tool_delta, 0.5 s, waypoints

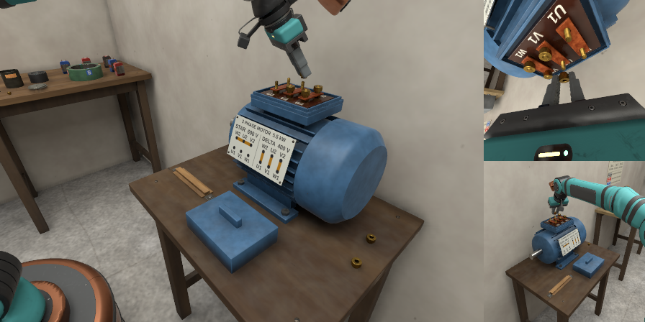R 143 151 665, 53 84 12, -22 0 97, 18. Base. Camera 489, -1 52 86, 100 1 0

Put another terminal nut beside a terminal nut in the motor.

R501501501500500500482 B500500500
